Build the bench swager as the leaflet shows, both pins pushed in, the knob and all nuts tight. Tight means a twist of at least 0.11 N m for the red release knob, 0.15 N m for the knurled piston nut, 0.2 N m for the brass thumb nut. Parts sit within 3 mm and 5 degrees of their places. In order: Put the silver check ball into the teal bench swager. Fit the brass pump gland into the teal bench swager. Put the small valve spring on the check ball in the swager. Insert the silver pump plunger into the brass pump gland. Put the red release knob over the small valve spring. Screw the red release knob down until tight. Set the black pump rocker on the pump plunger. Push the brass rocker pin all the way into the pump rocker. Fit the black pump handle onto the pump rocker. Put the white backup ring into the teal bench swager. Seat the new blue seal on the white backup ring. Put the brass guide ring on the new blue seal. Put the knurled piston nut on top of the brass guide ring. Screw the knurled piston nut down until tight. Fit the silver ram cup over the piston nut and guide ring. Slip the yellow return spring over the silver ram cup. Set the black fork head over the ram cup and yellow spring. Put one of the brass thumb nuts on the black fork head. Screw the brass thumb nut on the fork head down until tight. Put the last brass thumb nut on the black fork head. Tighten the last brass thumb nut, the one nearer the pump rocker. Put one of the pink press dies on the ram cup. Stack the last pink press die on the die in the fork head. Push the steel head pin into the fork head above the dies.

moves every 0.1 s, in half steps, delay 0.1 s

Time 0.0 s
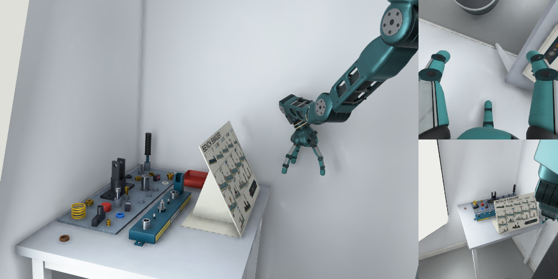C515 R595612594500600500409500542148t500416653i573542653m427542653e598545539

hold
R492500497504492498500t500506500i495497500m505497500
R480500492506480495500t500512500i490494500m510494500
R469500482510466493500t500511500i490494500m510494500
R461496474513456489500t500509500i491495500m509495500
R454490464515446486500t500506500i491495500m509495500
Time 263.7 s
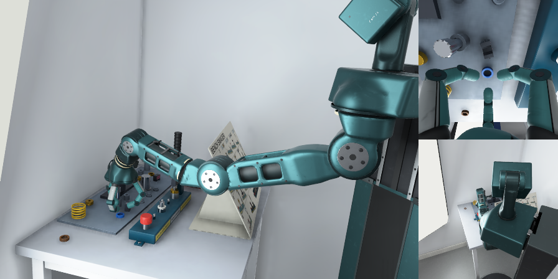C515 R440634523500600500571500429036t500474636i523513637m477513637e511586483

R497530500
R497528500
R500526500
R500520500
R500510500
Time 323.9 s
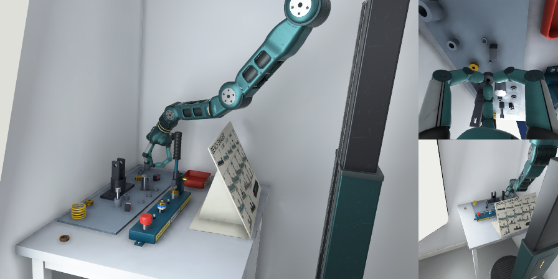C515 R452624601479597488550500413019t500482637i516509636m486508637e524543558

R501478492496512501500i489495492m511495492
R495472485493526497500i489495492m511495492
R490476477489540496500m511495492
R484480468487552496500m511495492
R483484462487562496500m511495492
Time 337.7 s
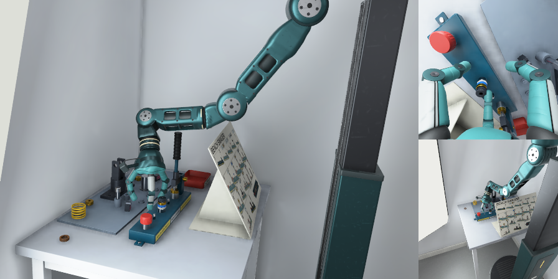C515 R462623521499600501473499596079t500454652i539523652m455526653e521547533

R545500500m510494499
R511500549m508496499
R464502551m502499500
R435502522
R458500483
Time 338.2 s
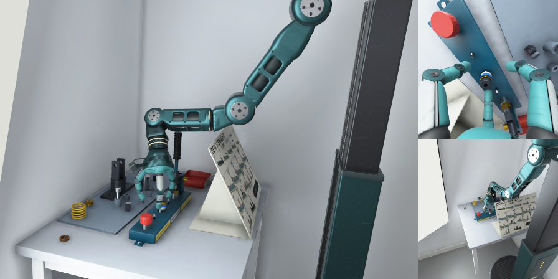C515 R465623525500600500474500596074t500454652i539523652m462522652e526550534

R507500458
R544500450m499500500
R558498459
R543498503m510494499
R509500551m507496499
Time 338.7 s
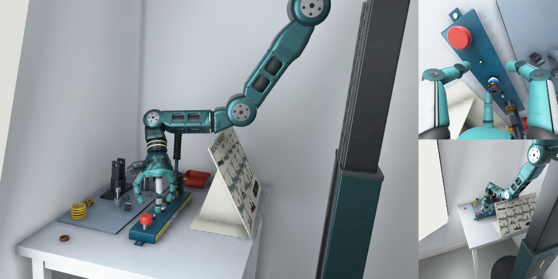C515 R469623517500600500473500596077t500454652i539523652m458524652e527551531

R464502551m502499500
R434502520
R458500483
R507500458
R544500452
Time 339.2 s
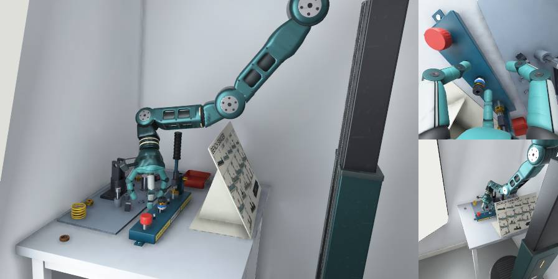C515 R461624523501600500474501596074t500454652i539523652m461523652e519546534

R558498459m502499500
R543498503m510494499
R511500551m508496499
R464502551m502499500
R434502520
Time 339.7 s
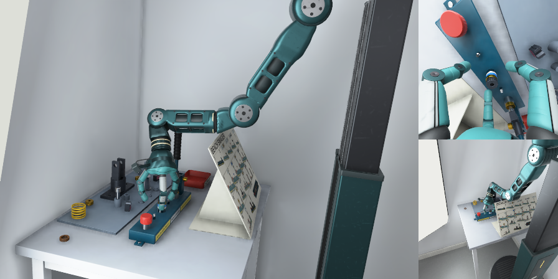C515 R469623524500600500474500596074t500454652i539523652m462522652e529551533

R458500483
R507500458
R544500452
R557498453
R541498466m510494499
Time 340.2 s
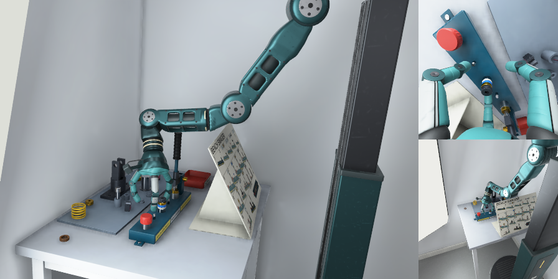C515 R466624519501600500473500596080t500454652i539523652m453527653e524549532

hold
Rm502499500
hold
Rm499500500
R502500500
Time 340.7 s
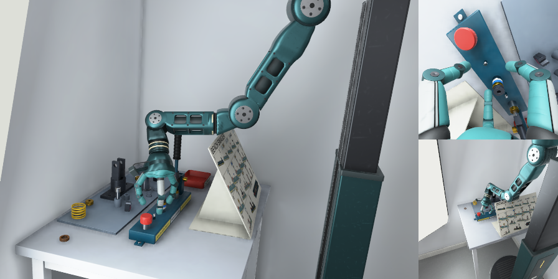C515 R469624516500600500474500596074t500454652i539523652m462522652e529552531

R503500518
R503500552
R480500562
R446500538
R443500498
